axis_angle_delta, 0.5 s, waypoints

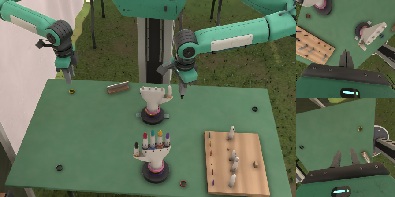R 434 -260 179, -1 1 -100, -100 -8 1, 31. L 483 179 218, -3 0 -100, -86 -51 3, 1. Base. Camera 1388 207 1094, -69 -12 -71, -16 99 -1

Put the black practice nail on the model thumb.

right position: 0.0 0.0 0.0; rotation: -0.29 0.05 0.95 0.8
left position: -6.1 -5.1 1.7; rotation: -0.05 0.04 -1.00 25.0; gripper: 0.0
base: 0.0 -0.1 0.0
